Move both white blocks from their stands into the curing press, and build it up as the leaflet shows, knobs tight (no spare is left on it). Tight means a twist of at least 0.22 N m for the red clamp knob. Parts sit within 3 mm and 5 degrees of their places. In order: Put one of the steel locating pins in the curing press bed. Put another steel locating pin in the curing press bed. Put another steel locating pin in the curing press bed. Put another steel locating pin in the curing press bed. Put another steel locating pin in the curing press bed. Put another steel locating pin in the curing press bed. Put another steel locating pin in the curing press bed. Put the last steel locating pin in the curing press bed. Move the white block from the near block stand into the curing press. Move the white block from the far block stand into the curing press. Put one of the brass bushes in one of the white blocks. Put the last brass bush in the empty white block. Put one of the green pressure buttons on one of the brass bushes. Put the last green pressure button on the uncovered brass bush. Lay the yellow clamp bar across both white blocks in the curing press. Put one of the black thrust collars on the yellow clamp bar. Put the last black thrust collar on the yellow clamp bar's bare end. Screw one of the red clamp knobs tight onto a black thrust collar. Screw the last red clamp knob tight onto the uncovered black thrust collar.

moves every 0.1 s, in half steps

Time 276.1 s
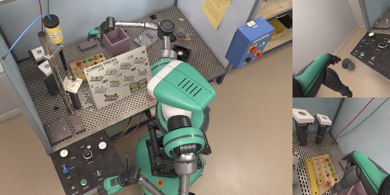C559 R427873565494599491411499546066t515492624i515602625m506544574r490540566l479539559e539836563 L470876342499600500598501518096t515512623i521394624m504394625r487393622l472396602e557880320

R405482431496512504500
R405484431497512503500
R405484431497510503500
R405484428497510503500
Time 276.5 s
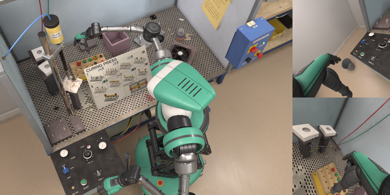C559 R408869551492599489415499552066t515492624i515602625m506544574r490540566l479539559e518838561 L470876342499600500598501518096t515512623i521394624m504394625r487393622l472396602e557880320

R405484428496510504500e397504463
R405486428496512504500
R405484431497512503500
R405488428497510503500
